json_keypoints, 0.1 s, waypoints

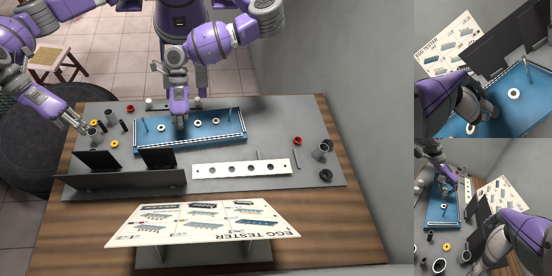R 593 -316 233, 0 0 -100, 53 85 0, 96, tips 15 -12 123, 23 106 124, 6 106 125, -10 40 66. L 512 -9 102, 1 1 -100, -100 0 -1, 18, tips 15 -30 124, 24 -63 125, 6 -62 125, -10 -40 60. Base. Camera 989 58 797, -49 4 -87, 6 100 1
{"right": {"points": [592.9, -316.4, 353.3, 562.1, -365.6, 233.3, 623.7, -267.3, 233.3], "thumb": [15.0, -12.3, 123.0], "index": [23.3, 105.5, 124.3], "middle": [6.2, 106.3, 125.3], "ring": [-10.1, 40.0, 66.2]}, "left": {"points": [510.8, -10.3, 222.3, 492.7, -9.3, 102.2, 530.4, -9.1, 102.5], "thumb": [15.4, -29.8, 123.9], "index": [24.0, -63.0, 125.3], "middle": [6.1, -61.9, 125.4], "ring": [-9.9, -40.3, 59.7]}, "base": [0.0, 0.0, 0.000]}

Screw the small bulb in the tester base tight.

{"right": {"points": [591.8, -316.3, 353.6, 561.6, -365.1, 233.3, 623.6, -267.1, 233.9], "thumb": [14.9, -12.0, 123.1], "index": [23.1, 105.6, 124.3], "middle": [5.9, 106.3, 125.3], "ring": [-10.1, 40.0, 66.1]}, "left": {"points": [510.3, -10.6, 222.9, 501.5, -1.8, 103.0, 518.4, -18.1, 102.9], "thumb": [15.9, -39.5, 121.4], "index": [23.1, -57.5, 123.8], "middle": [5.7, -55.8, 122.6], "ring": [-9.9, -42.0, 56.6]}, "base": [0.2, 0.0, -0.001]}
